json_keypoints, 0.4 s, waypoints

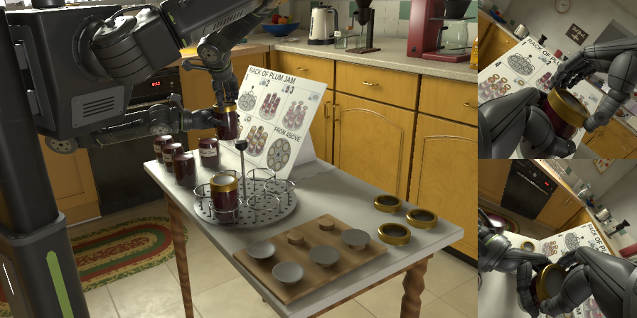R 465 -50 221, 0 -4 -100, 83 55 -2, 60, tips 11 4 105, 18 76 105, 3 78 105, -11 74 102, -24 73 91. L 474 -69 175, 24 -96 -17, -97 -24 -1, 53, tips 13 -4 104, 17 -69 105, 3 -70 105, -11 -73 102, -24 -74 91. Base. Camera -354 -848 532, 68 62 -39, 65 -75 -7
{"right": {"points": [465.0, -46.1, 341.1, 431.6, -72.6, 222.0, 498.4, -28.1, 220.4], "thumb": [10.6, 4.0, 104.5], "index": [17.8, 75.9, 105.2], "middle": [3.5, 77.8, 105.4], "ring": [-10.8, 74.0, 102.5], "little": [-23.5, 73.4, 91.4]}, "left": {"points": [445.6, 45.6, 195.6, 438.6, -77.9, 175.0, 509.7, -60.4, 176.0], "thumb": [13.2, -3.9, 103.9], "index": [17.2, -69.5, 105.0], "middle": [3.2, -70.2, 105.1], "ring": [-11.2, -72.7, 102.1], "little": [-23.7, -73.8, 91.2]}, "base": [0.0, 0.0, 0.000]}

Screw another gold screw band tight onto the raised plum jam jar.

{"right": {"points": [469.9, -44.5, 340.3, 440.1, -36.9, 219.9, 500.9, -60.3, 221.0], "thumb": [15.0, 21.1, 103.5], "index": [17.5, 66.7, 105.5], "middle": [3.0, 70.8, 105.4], "ring": [-10.8, 72.2, 102.5], "little": [-23.5, 73.5, 91.4]}, "left": {"points": [401.3, 25.6, 196.5, 457.4, -82.6, 176.1, 501.5, -43.6, 175.8], "thumb": [15.6, -47.8, 93.9], "index": [17.9, -45.3, 100.7], "middle": [4.0, -56.2, 101.1], "ring": [-10.4, -65.1, 101.2], "little": [-21.9, -66.7, 92.3]}, "base": [0.1, -0.3, 0.000]}
